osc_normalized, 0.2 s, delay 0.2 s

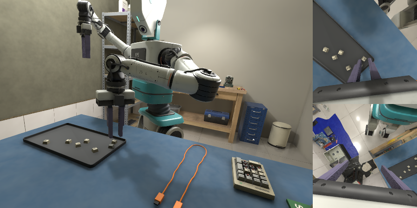R 395 -180 325, 0 0 -100, 0 100 0, 128. L 367 326 44, 0 0 -100, -100 1 0, 26. Camera 536 881 316, -51 -83 -25, -86 51 8

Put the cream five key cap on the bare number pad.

[0.000, 0.000, 0.000, 0.000, 0.000, 0.000, -1.00, 0.000, 0.000, 0.000, 0.000, 0.000, 0.000, 0.60]
